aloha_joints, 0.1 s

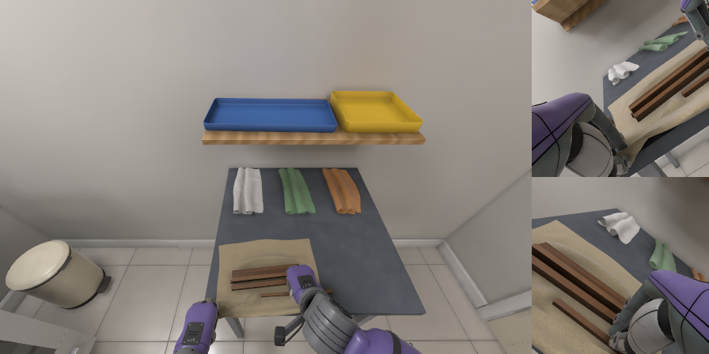R joints 7 29 -44 123 -16 -67 49, 305 -75 28, 4 1 -100, 99 13 4, 0, tips 15 43 124, 21 53 125, 4 51 125, -13 51 121. L joints -16 34 -38 123 -50 -50 73, 246 129 19, 27 0 -96, -96 0 -27, 0, tips 16 -44 122, 20 -57 125, 4 -55 124, -13 -52 122. Torso joints 495. Base. Head 0 45. Camera 131 0 631, 71 0 -70, 0 -100 0
[-0.277, 0.586, -0.669, 2.152, -0.873, -0.875, 1.282, 0.00, 0.016, -0.044, 0.122, 0.020, -0.057, 0.125, 0.004, -0.055, 0.124, -0.013, -0.052, 0.122, 0.124, 0.507, -0.776, 2.139, -0.274, -1.161, 0.852, 0.00, 0.015, 0.043, 0.124, 0.021, 0.053, 0.125, 0.004, 0.051, 0.125, -0.013, 0.051, 0.121, 0.495, 0.000, 0.000, 0.000, -0.001, 0.780]

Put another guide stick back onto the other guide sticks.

[-0.277, 0.586, -0.669, 2.152, -0.873, -0.875, 1.282, 0.00, 0.017, -0.052, 0.119, 0.021, -0.050, 0.123, 0.004, -0.054, 0.123, -0.013, -0.052, 0.122, 0.114, 0.538, -0.748, 2.172, -0.243, -1.177, 0.854, 0.00, 0.015, 0.037, 0.124, 0.021, 0.057, 0.125, 0.004, 0.057, 0.125, -0.013, 0.057, 0.121, 0.495, 0.000, 0.000, 0.000, -0.001, 0.779]
